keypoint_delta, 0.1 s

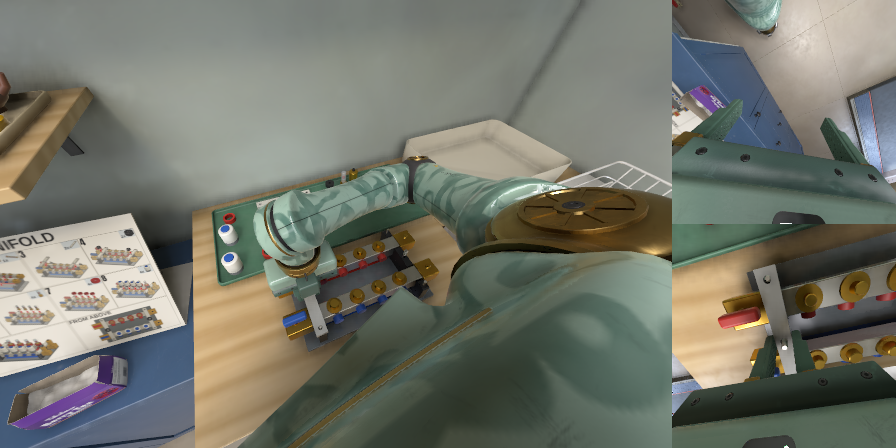R -57 436 190, 1 100 1, 92 -1 38, 23. L -446 287 -273, -1 100 0, -31 0 -95, 110. Base. Head -42 50. Camera 1410, 0 77 64, 100 0 0

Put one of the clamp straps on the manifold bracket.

R500500500487501495512500505 L500500500 B500500500
